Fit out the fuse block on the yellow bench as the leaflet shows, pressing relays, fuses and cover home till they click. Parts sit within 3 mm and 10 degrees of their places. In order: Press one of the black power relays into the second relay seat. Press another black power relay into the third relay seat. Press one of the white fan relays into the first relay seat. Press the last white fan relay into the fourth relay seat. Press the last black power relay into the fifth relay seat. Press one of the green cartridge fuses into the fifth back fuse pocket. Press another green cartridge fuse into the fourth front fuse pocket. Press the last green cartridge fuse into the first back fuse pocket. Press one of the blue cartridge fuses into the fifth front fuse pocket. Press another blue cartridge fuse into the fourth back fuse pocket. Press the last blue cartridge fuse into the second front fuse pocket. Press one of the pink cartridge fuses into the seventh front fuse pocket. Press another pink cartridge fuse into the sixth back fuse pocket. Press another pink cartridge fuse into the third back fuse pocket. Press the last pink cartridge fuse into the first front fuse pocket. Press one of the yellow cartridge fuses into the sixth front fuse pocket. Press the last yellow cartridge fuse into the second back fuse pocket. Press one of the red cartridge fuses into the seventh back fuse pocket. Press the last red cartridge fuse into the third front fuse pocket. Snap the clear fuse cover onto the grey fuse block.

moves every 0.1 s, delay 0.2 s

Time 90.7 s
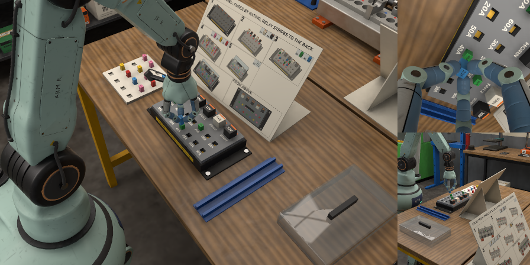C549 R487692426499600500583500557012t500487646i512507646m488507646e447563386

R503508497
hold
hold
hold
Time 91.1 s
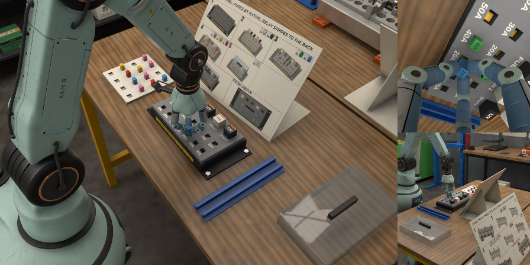C549 R490695424500600500583500556012t500487646i512507646m488507646e449564387

R500501501
R501502501501499502500
R501503501
R500504500501500501500
R500505500
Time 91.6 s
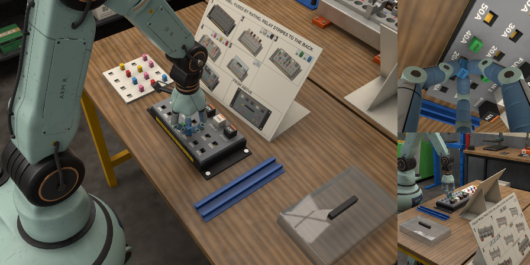C549 R490696424498600501582501557012t500487646i512507646m488507646e450565388

R500505500
R500504500
R500504500
R500505500
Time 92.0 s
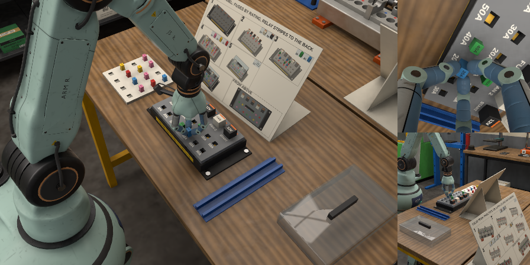C549 R490698424498600501582501557012t500487646i512507646m488507646e452565388

R500505500
R500504500
hold
hold
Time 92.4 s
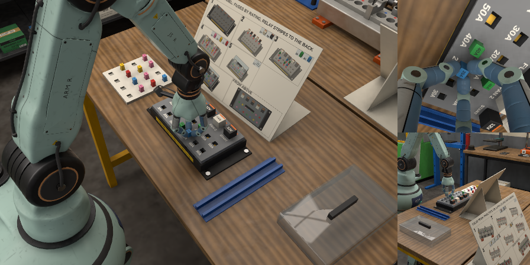C549 R490700424498600501582501557011t500487646i512507646m488507646e453566389

R500501500t500505498i493496497m507497497
R500500500t500502499i498499499m502499499
Rt500499500i501501500m499500500
R500499500t500497500i503501500m497502500
R500494500t500497500i503501500
R499486502t500500499i500500499m500500499
R496476512t500496500i503502500m497502500
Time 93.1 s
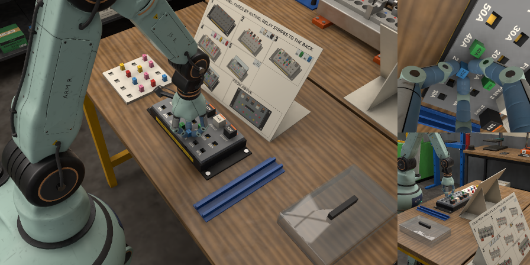C549 R490699424498600501582501557016t500484646i514508647m486508646e452565389

R492470524
R488473537i503502501m497502501
R485480547
R484488552500500500500t500499500i501501500
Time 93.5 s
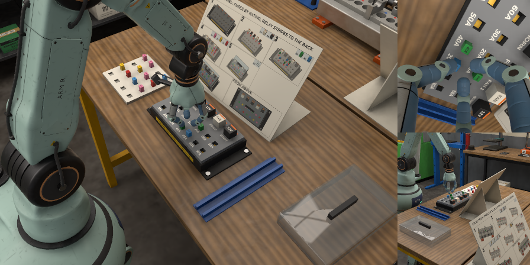C549 R488688431499600501582501557023t500480646i517509646m483510646e446563387

R483493553
R483497553500500500500
R483501553
R483506554
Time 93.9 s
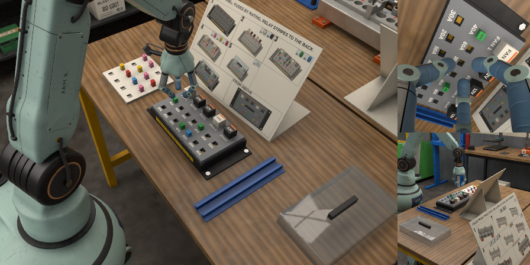C549 R481684454499600500582501557025t500479646i518510647m482510647e446567397

R483511553
R484516550
R486522548
R488529540501500499500
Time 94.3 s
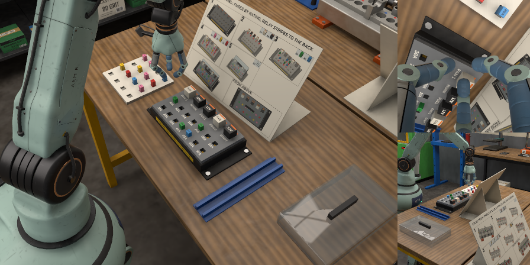C549 R474687477499600500582501557025t500479646i518510647m482510647e447576412

R491533530
R495528517
R499519506
R501509501
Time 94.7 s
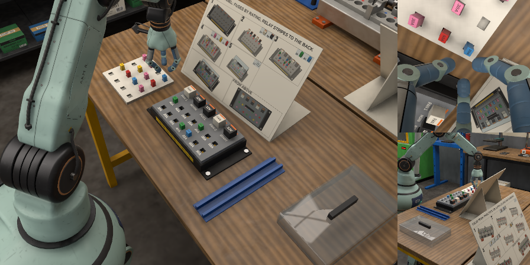C549 R469699493500600499582500557025t500479646i518510647m482510647e447587425

hold
hold
hold
R500503499500499500500
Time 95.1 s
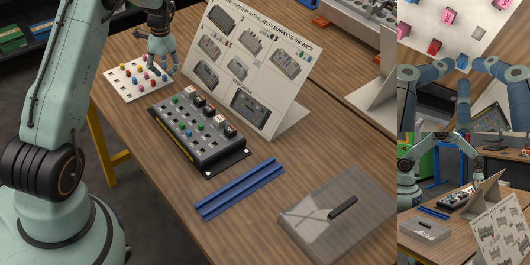C549 R469703493500600500582500557025t500479646i518510647m482510647e448588425

R500507499500498500500
R500510499
R500510500t500504500i496498500m504498500
R500508500
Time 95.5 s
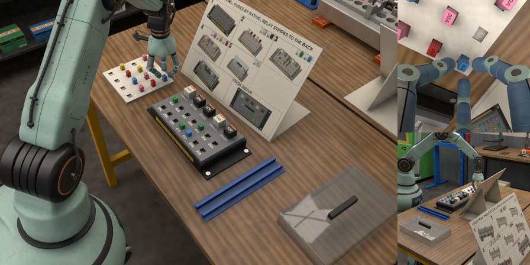C549 R469705493500600500581500558025t500479646i518510647m482510647e448589426

R500504500t500504500i496498500m504497500
R500502500t500504500i495497500m505497500
Rt500504500
Rt500504501i495497500m505497500
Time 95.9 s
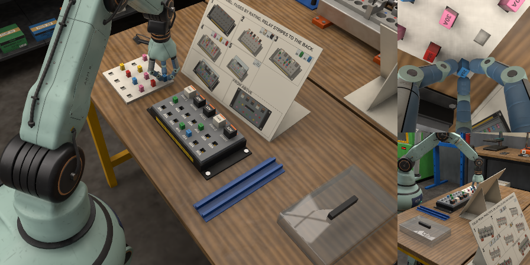C549 R469708493500600500581500558016t500484646i514508647m487507647e448591427

Rt500501499i497498498m504498498
Rt500504497i492496495m508496495
Rt500507495i490494493m511494493
R500499500m510495494
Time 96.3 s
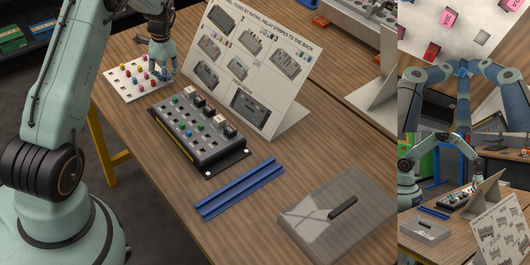C549 R469708493500600500581500558013t500485646i512507647m488507647e448591427

R500493499t500507497i491495495m509495495
R501486497
R505477488
R510472477
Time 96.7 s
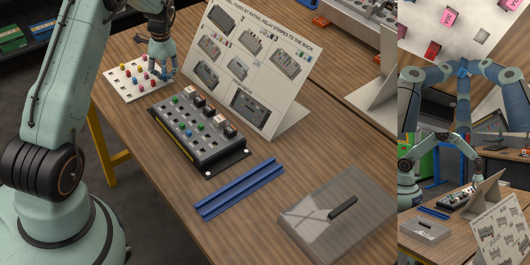C549 R469705493500600500581499558012t500485646i512507646m489506646e448589426

R515474467499501500500
R519481460
R520487456
R521491455
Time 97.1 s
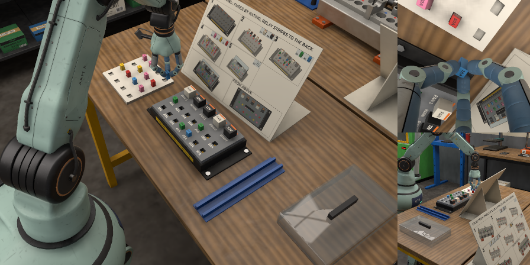C549 R475694479500600500582500558012t500485646i512507646m489506646e449579414

R521494455
R521497455499501500500
R520499456
R520501455
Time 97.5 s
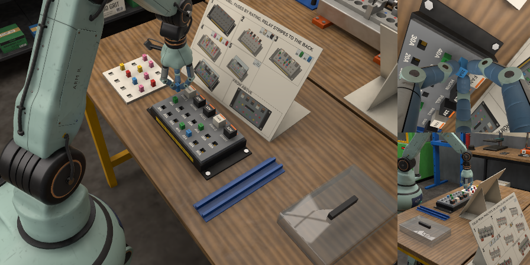C549 R484691459500600500582500557012t500485646i512507646m489506646e450571402

R520505457
R518507462
R512509473
R507509486
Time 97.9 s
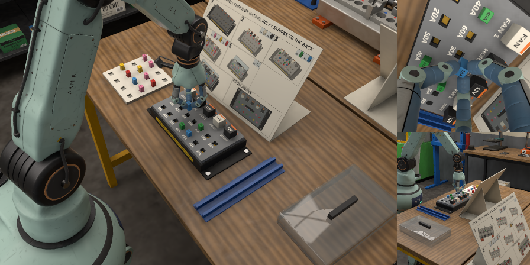C549 R492693441500600500582500557012t500485646i512507646m489506646e452568394

R503506494
hold
hold
R500500500500501500500
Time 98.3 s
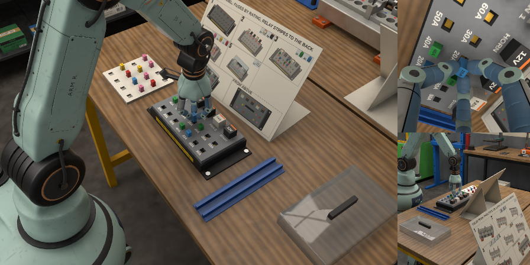C549 R494695437500600500582500557012t500485646i512507646m489506646e453568394

hold
R501501501499500501500
R501503502499499502500
R501504501
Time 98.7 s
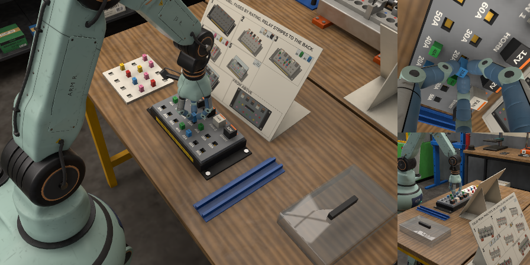C549 R494696437499600499582501557012t500485646i512507646m489506646e454568394

R500505500
R500505500
R500505500
R500504500i492495496m508494495
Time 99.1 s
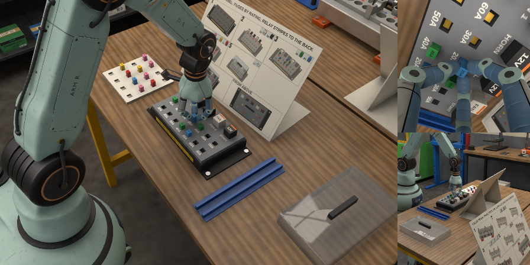C549 R494698437498600499582502557012t500485646i512506646m489506646e455570395

R500504500
R500505500
R500505500
hold
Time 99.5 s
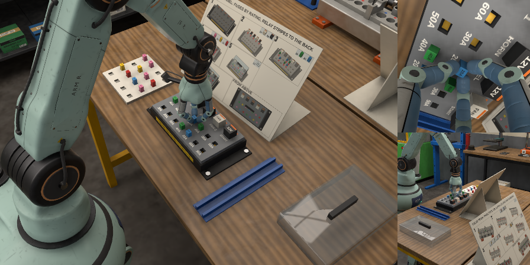C549 R494699437498600499582502557012t500485646i512506646m489506646e456570396

hold
R500501500t500505498i494497497m506496497
R500500500t500502499i498499499m502499499
Rt500499500i501500500m499500500
R500499500t500497500i503501500m497501500
R500494500t500497500m498501500
R498486502t500500499i500500499m500500499
R491477509t500497500i503503500m496503500
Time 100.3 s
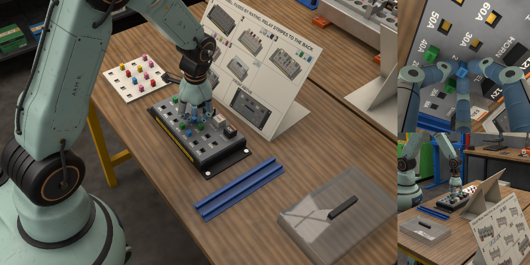C549 R494699437498600499582502557016t500483646i514507646m486507646e455570396

R482471518i504503500
R472475528t500497501
R466482535
R463489538m499501500
